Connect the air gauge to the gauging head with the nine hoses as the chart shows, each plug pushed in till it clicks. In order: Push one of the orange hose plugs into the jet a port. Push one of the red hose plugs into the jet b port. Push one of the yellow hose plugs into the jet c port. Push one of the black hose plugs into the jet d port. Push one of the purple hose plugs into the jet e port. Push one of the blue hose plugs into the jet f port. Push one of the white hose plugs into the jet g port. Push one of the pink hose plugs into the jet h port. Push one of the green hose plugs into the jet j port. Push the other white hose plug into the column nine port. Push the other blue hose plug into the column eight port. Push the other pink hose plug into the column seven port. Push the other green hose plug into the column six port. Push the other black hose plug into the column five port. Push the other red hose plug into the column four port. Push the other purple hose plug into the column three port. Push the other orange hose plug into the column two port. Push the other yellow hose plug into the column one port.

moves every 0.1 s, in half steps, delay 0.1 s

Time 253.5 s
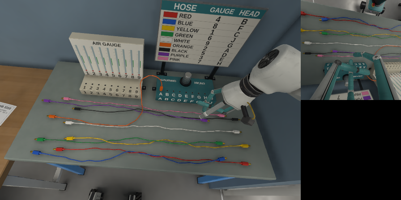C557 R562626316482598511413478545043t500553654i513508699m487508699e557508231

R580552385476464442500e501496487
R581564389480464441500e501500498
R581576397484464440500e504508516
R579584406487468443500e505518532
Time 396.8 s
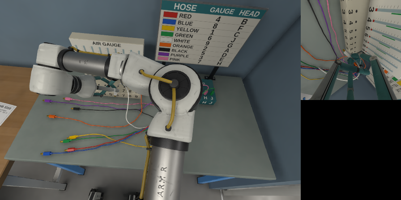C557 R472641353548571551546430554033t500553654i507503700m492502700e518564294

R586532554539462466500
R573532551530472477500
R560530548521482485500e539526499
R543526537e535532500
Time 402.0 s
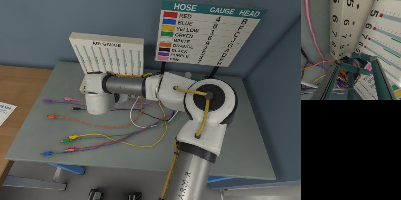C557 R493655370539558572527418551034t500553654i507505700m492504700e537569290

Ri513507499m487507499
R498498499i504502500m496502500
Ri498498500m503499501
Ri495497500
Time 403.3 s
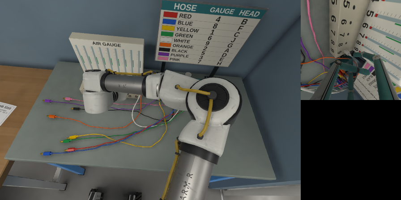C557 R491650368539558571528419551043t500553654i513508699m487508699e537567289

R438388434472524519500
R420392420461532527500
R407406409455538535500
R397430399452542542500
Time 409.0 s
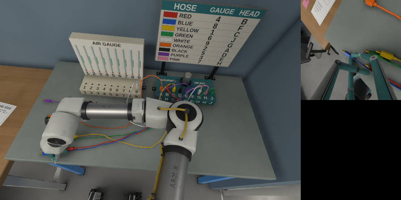C557 R406670288449586497586551505034t500553654i508503700m493504699e531602296

hold
hold
hold
hold
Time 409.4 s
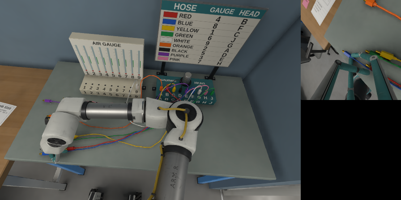C557 R406670288449586497586551505034t500553654i508503700m493504699e531602296

hold
R500494500
R505482503
R514458515501496494500
R523434528501492485500
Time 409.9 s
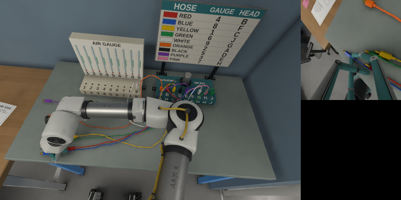C557 R407669289449586497586551505035t500553654i508505700m493505700e532602296

R535414545504482472500
R547404561507474459500
R560404574513466448500
R571410584517460439500
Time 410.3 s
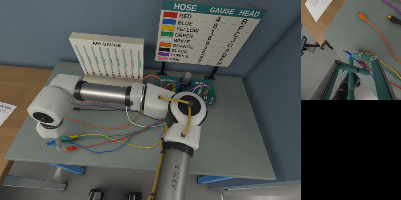C557 R415655298465594495592535516035t500553654i508505700m493505700e529591297

R578426589520458434500
R583440592524456433500
R589456592530456434500e443410486
R594470595535456437500
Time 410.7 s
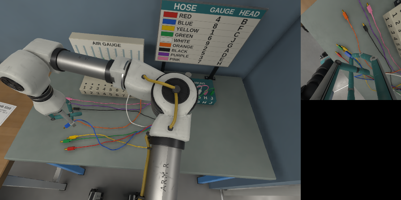C557 R432643314503600502591496542035t500553654i508505700m493505700e518573297

R598482594539458440500
R598492594542458443500
R600502596547458446500
R605510597552456449500
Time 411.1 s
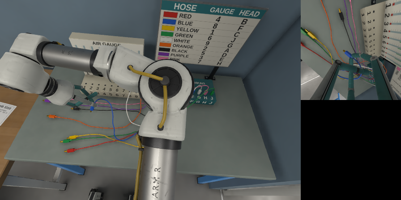C557 R451640333534589530569455557035t500553654i508505700m493505700e512561293

R605520599553456455500
R601526598552458459500
R591532592546464467500
R581534586539470474500
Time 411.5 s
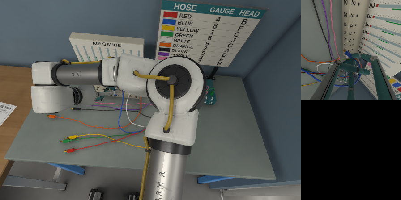C557 R470642353543564564537423552035t500553654i508505700m493505700e517556291

R566534573527480483500
R551532560517488492500
R533526546
R522518534
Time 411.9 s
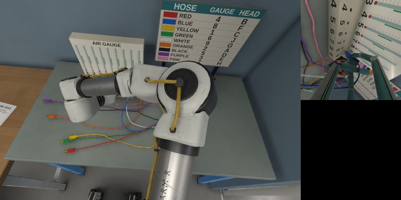C557 R482647366540549577524413543035t500553654i508505700m493505700e522559291

R513512520
R507506511
hold
hold
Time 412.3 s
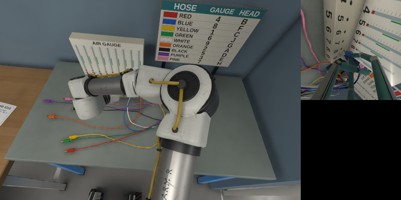C557 R485650370540549578524413542035t500553654i508505700m493505700e524561291

R498498499
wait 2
R493500496492500500500
R490500492486500501500
R490500492
R493502496
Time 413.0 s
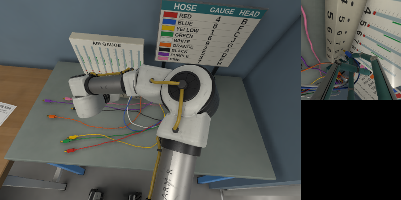C557 R484650370540550577524414545035t500553654i508505700m493505700e524561291

R498504499
R500504502
R502504501
R504504501
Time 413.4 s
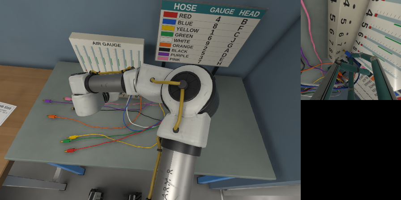C557 R484651370540554575524416548035t500553654i508505700m493505700e524561291

R502508500
R497510497
R495508495
R495506495
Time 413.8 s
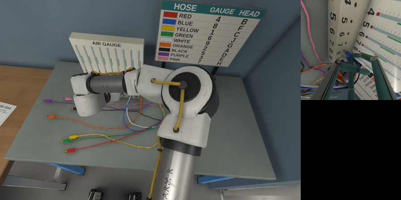C557 R484653370540553575524415548036t500553654i508506700m493506700e525562292

hold
hold
hold
R497512495495500503500
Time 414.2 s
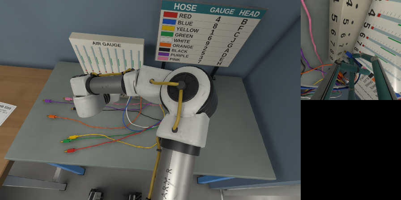C557 R484653370540553575524415547037t500553654i508508701m493508700e524563292

R496522491491500504500
R496530491
R496532493495500503500
R496532493
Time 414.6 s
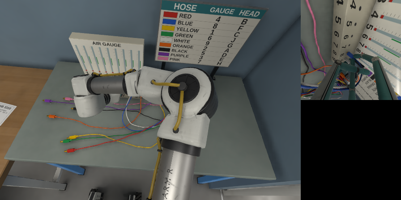C557 R483656369539556573526417550042t500553654i508513701m493513700e525564292

R497532495
R497530495e496512507
R497524495
R496520493
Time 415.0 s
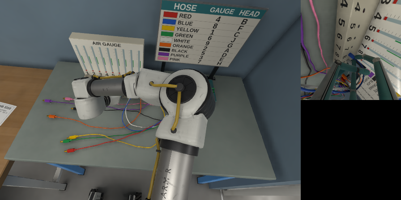C557 R483658368539556573526417549049t500553654i508518701m493518701e524566293

R496518493
R496518493
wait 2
R500504500
R503492505
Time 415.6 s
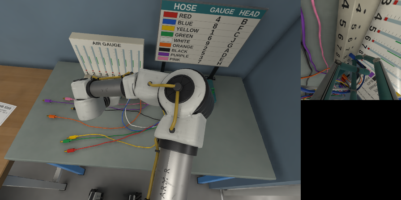C557 R483659368539556573526417549051t500553654i508520701m493519701e523565293

R504482509
R504478509
R501482506
R500488502i490497497m511496496
